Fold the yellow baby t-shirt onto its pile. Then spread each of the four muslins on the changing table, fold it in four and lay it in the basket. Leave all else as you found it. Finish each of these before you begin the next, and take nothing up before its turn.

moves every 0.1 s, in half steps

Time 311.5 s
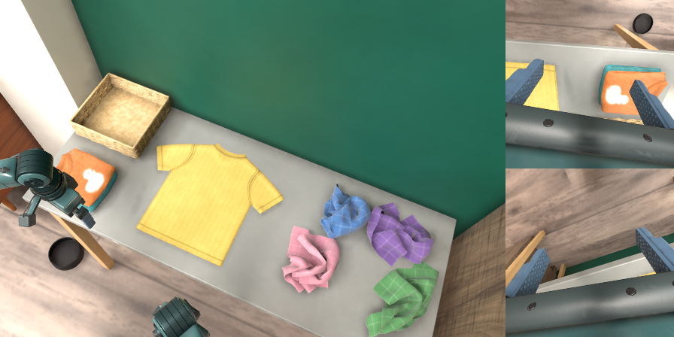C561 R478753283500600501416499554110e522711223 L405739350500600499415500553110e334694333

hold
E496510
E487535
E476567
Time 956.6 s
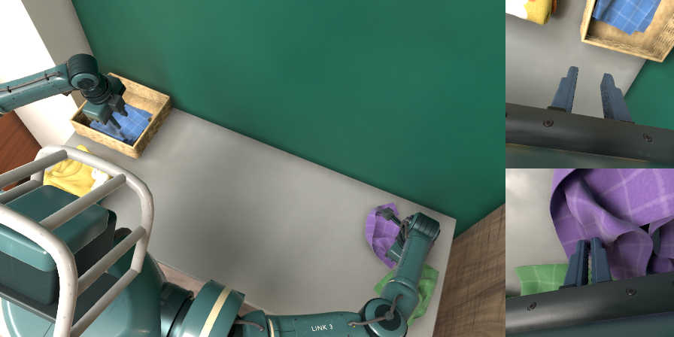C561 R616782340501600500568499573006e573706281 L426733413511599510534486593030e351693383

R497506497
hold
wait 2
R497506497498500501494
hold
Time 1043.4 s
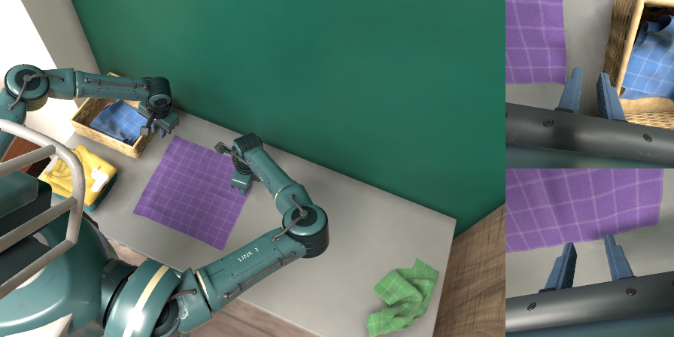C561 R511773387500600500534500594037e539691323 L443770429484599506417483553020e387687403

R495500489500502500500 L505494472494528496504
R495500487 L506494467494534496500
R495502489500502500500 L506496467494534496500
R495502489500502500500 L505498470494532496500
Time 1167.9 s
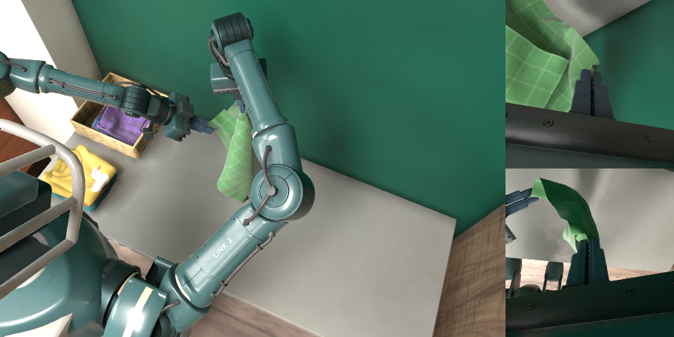C561 R508687392513599500599487506002e523649322 L486730408576564510489498599002e372677404

R499504498502470504500 L472476505503500516500
R502506499501468502500 L472476505503500516500
R502506499501468502500 L472474505503500516500e490468491
R500506500501468502500 L470472506503500516500
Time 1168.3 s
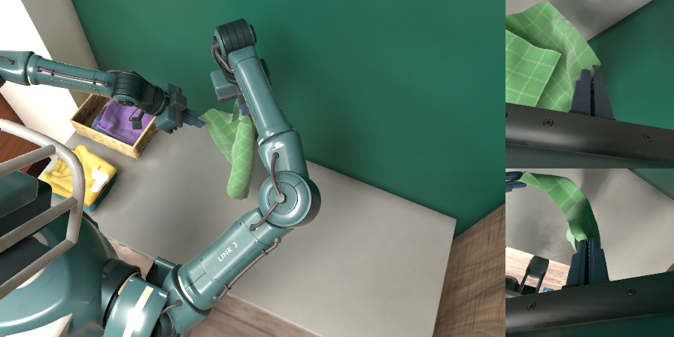C561 R509688392511599504595488529002e526651321 L480725409568573511489495599002e369670402

R499506498503468501500 L470472506503502516500
R501506497503468501500 L470472506503502516500
R502506499503468501500 L472472505503502516500
R502506499503468501500 L472472505503502516500
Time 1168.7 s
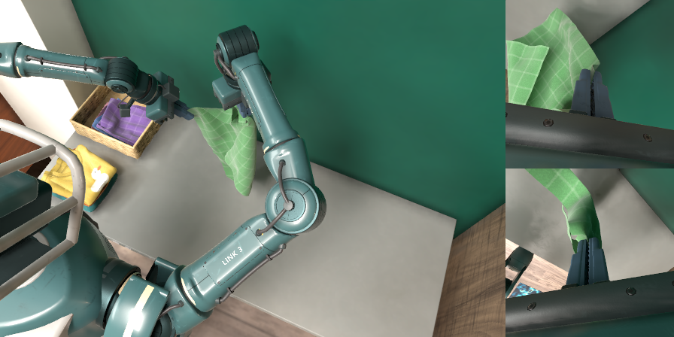C561 R509689392509599509585488551002e529653319 L473719411559580512491492599002e367666401

R501506497503468501500 L474472506503502516500
R499506498502470499500 L476472506503500516500
R502506499502470499500e506502493 L476474504503500516500
R500506500501468497500 L476474504504502514500
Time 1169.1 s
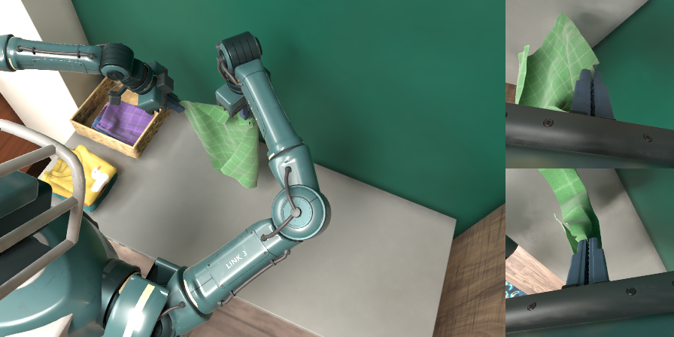C561 R509691391507599512571487569002e531655317 L468713412549586512493490599002e366661399

R499504498501466497500 L477474503504502514500
R499506498501466497500 L477472503503502516500e505474487
R502506499503464497500 L477472503503504518500
R502504499503462497500 L477470503503504518500
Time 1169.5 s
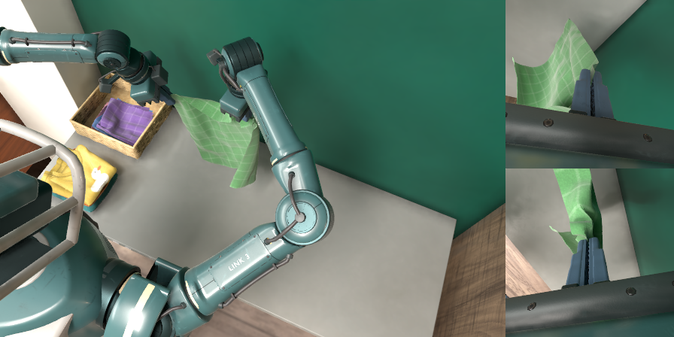C561 R509692391506599515550484585002e533657315 L462707412539591513497487599002e367656397

R500504500503462497500 L477470501503504518500
R499506498503464497500 L477472503503502516500
R501506497502466495500 L481472501503502516500
R502504499500468496500 L481474501503504516500
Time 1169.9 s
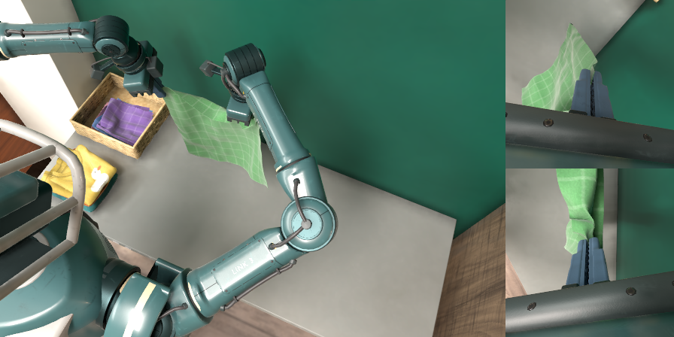C561 R509693391504598519524481595002e535659314 L458700413527595514501485599002e369653394

R500504500500470496500 L484478503502504514500
R500502500503474497500 L486480504502502510500
R499502498503478497500 L489484500501502508500
R500502500501486497500 L491488499500502506500
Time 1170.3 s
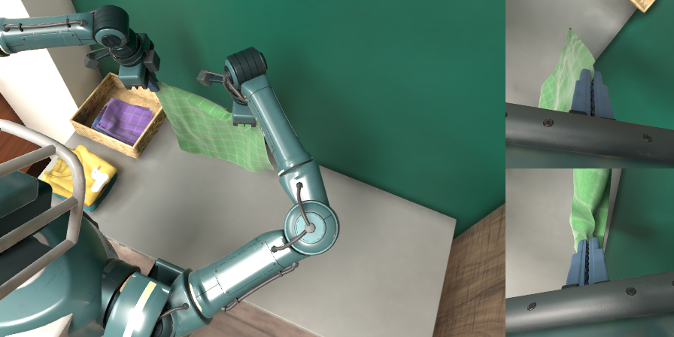C561 R509694391503598521504479598002e536661313 L454696413519597515504484599002e371650393

R500502500499492498500 L494494500502502506500
R500500500500496500500
R500500500500498500500
R500500500 L500498500
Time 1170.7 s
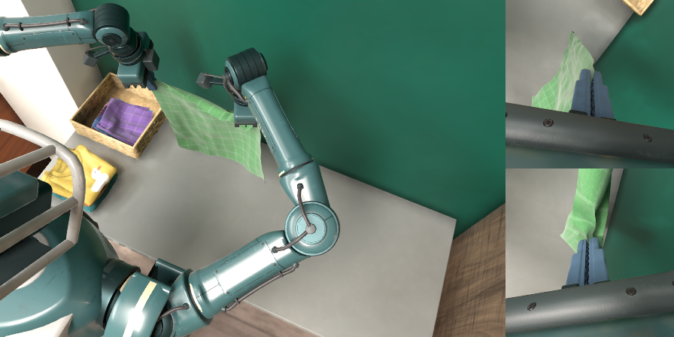C561 R509694391503598521500479598002e536661313 L454695413517597516506483598002e371650392

hold
hold
hold
hold
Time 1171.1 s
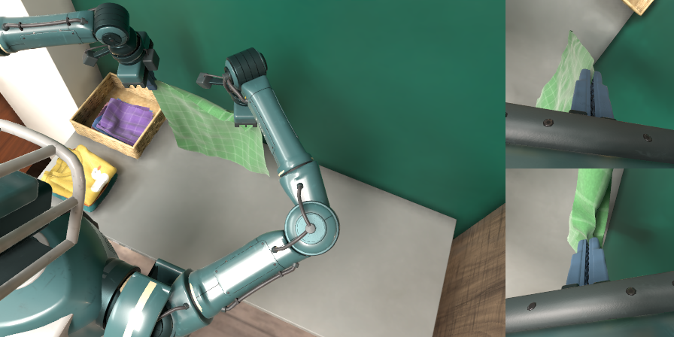C561 R509694391503598521500479598002e536661313 L454695413517597516506483598002e371650392

hold
hold
hold
hold
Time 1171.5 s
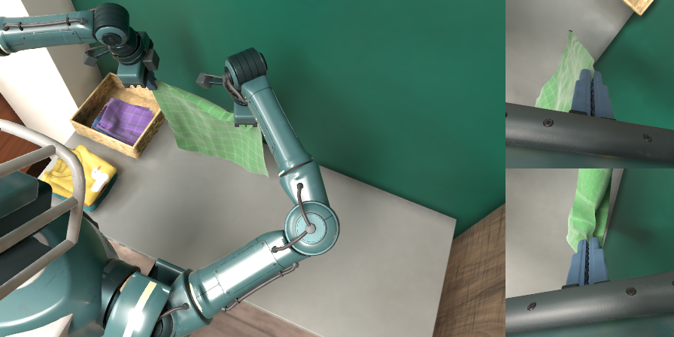C561 R509694391503598521500479598002e536661313 L454695413517597516506483598002e371650392

hold
hold
hold
hold
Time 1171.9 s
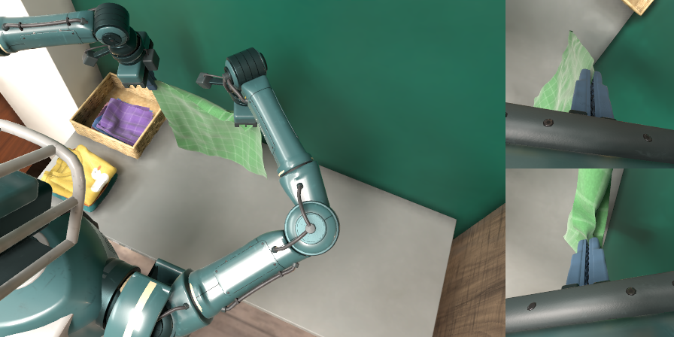C561 R509694391503598521500479598002e536661313 L454695413517597516506483598002e371650392

hold
hold
R502506506 L500504506
R505532533501496502500e496506517 L503524533502502504500e515508505
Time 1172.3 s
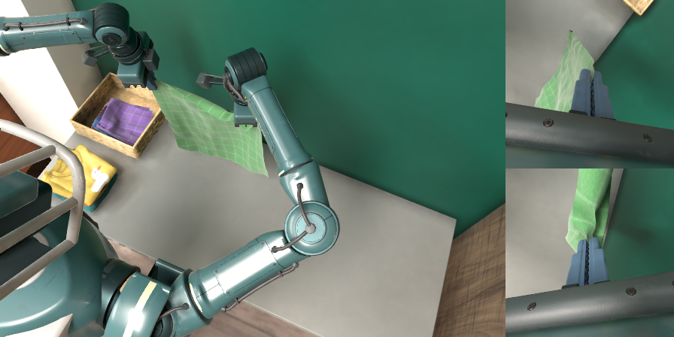C561 R509694391503598521500479598002e536661313 L454695414517597516506483598002e371650393

R508558560501492502500 L507544562504504509500e530518509
R511570571502492504500 L508554575505506511500
R512568569503494503500 L508550570505506511500
R509560562503494501500 L507544562506506508500
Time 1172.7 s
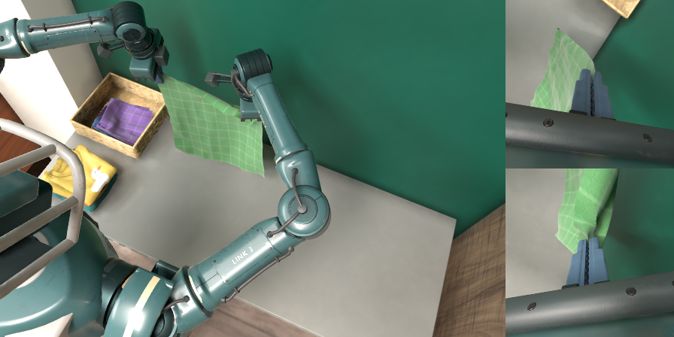C561 R511708405499598522495478598002e534666322 L455705428510598517511482598002e378656395

R508554555503494501500 L504540557506504508500
R508548549503494501500 L505536552506504508500
R507542543503494501500 L505530543505504507500
R506534534503496501500 L504524535502504506500
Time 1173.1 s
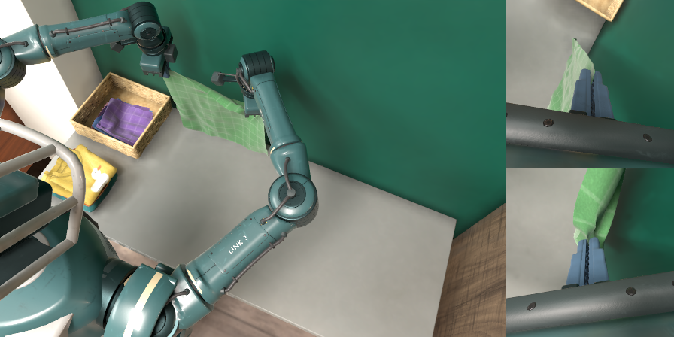C561 R513718416497597523491477597002e530672331 L456713439505598520515479597002e385662397

R503526527 L502520530502502504500
R501516519 L501514519
R503510512500498500500 L501508513503500501500e510500498
hold
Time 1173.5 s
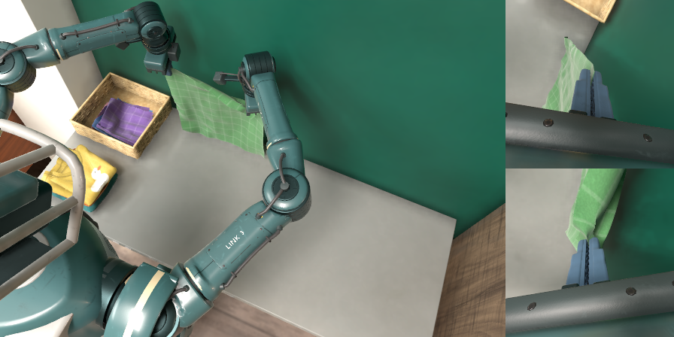C561 R513723421497597523490477597002e528675334 L456717444503598521516479596002e389664397

R501502502
hold
hold
hold
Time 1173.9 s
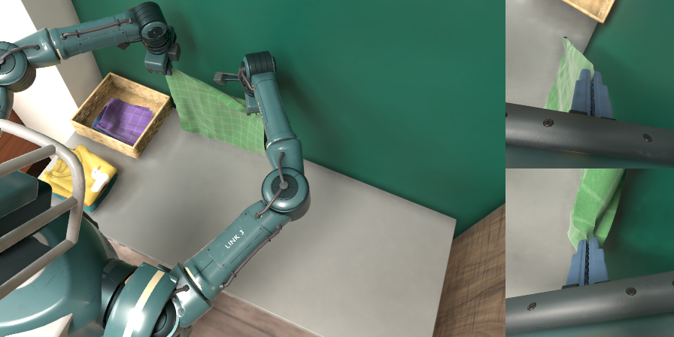C561 R513723421496597523490476597002e528675334 L456717444503598521516479596002e389664397

hold
hold
R500508494 L498508496500502500500
R498518490499498498500 L497518493502504499500
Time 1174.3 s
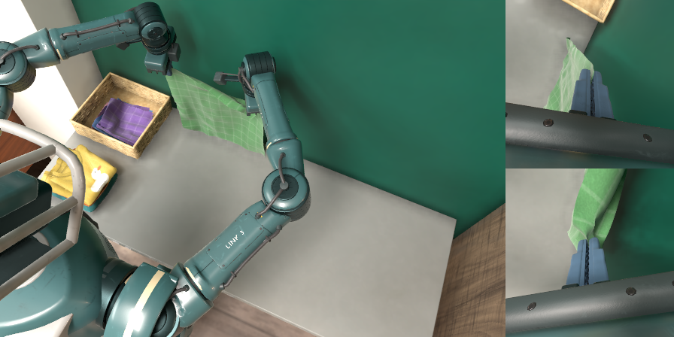C561 R513723420496597523490476597002e528675334 L456717444503598521517479596002e389664397

R497526488499496498500 L495522489
R494526485497496499500 L494524485502502499500
R494526481497498499500 L493526483504504498500
R493526479497498499500 L492528482503504497500
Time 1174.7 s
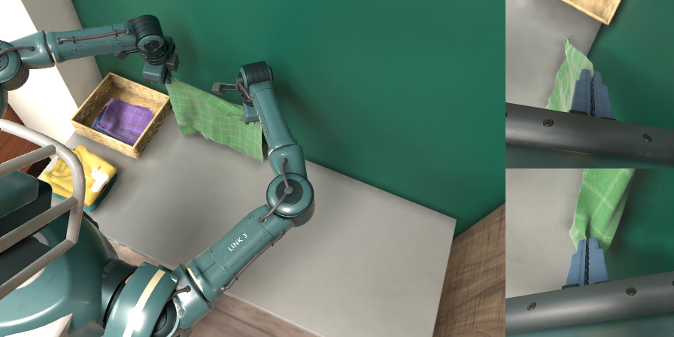C561 R512729417497598522488478597002e530677332 L455722441505597523519476595002e384665398

R491528478497496499500 L493530477501504497500
R491530473496496500500 L491534473501504497500
R490534465496498500500 L490536465503504497500e473496503
R488534462496498500500 L488538462503504497500e475494502
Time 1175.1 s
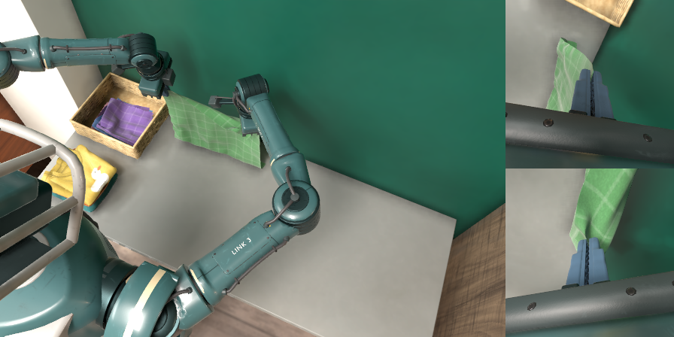C561 R510736411497598519485480597002e533679329 L453730435508597525521474594002e378665399

R487536458494498500500 L486540456503504497500
R485536454492496501500 L484542452503504497500
R485536450492496501500e515504479 L483544449503504497500
R485536450492498501500 L482546447503504497500
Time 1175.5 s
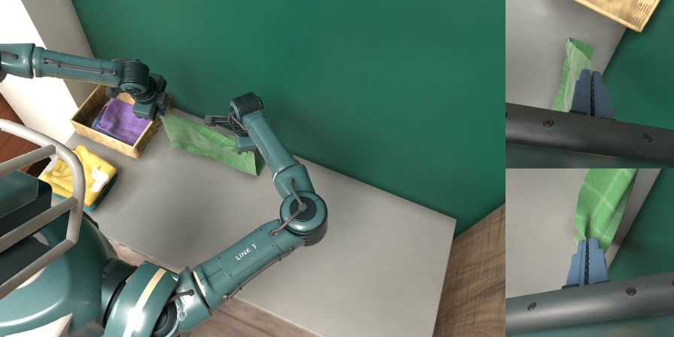C561 R507744401497599514483485597002e537681324 L450739424511596527523471593002e373665400

R483536451492498501500 L483546449503506497500
R485538450492498501500 L485546448503506497500
R485536450492498501500 L485544448503504497500e496504502
R486534452493498503500 L485544450505504496500e500500500
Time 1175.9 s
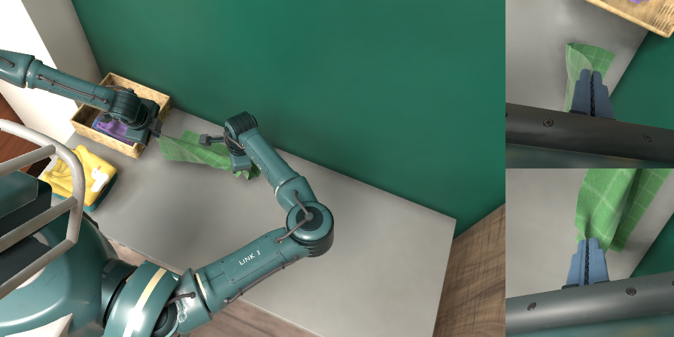C561 R504752391496600509482491598002e540683320 L447749413515594529526468591002e370666401

R487534453494496502500 L484544452506504498500
R488538455494496500500 L484544452506506498500
R488538455492498501500 L486544452507506497500
R485538454492498501500 L484548452509506496500
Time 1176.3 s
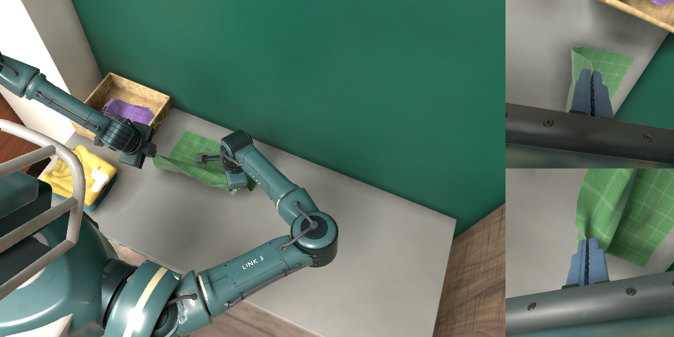C561 R501760381495600504480495598002e542686317 L443758402518593533528463588002e372669402

R487536453492498501500 L486546452509506496500
R487536453492496501500e506508489 L486546452507506497500
R486534456492498501500e505506491 L487544453507504497500
R486532456492498501500 L485542454507504497500
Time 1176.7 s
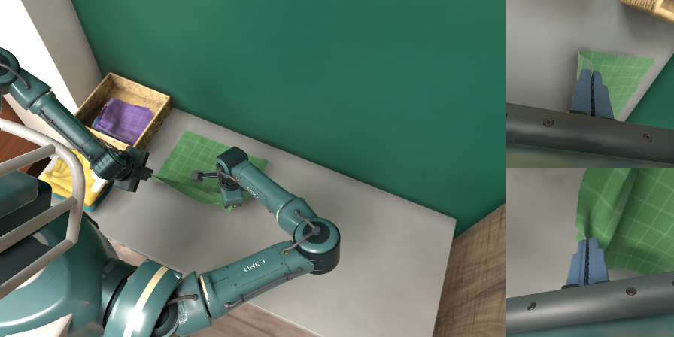C561 R498768371494600498479501598002e543689314 L440768392522590538531456585002e377676403

R489526459492498501500 L487538458506504498500
R490522461492498501500 L488536462504502498500
R488518462491500499500 L489532463
R489516463491500499500 L490528467
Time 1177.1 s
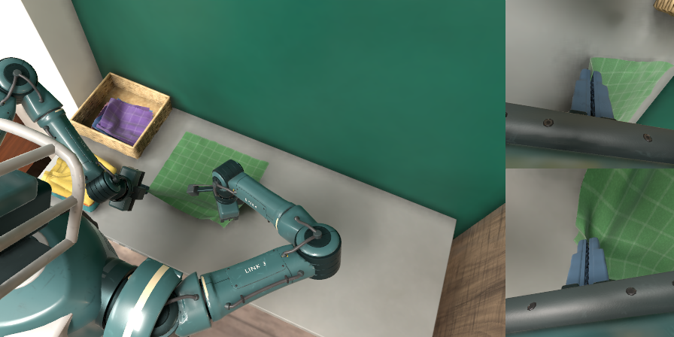C561 R496773362493599492478506597002e544691313 L438776383524588540531453583002e381684404

R490510467489500500500 L492524471e523520497
R492508471489500500500 L493520473
R495504483493498499500 L496512484
R497502493 L498504494
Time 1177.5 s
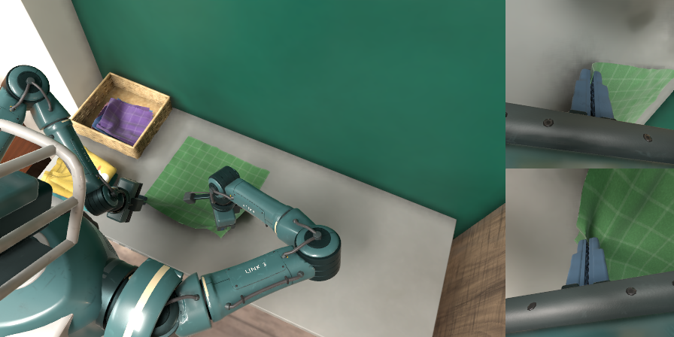C561 R494775356494599485477513597002e544692313 L436780378524588541531453583002e385688403

hold
hold
R501500502
R500508504498500494500
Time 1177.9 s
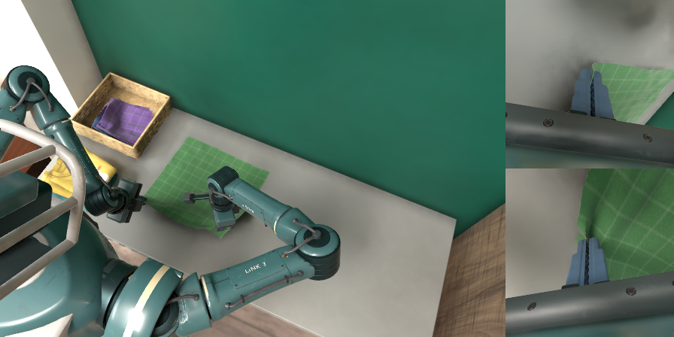C561 R494775356494599485477513596002e544692313 L436780377524588540531454583002e385688403

R499514507496500491500e490500528
R498518505496500491500e487498527
R500516504500500494500
R501516502
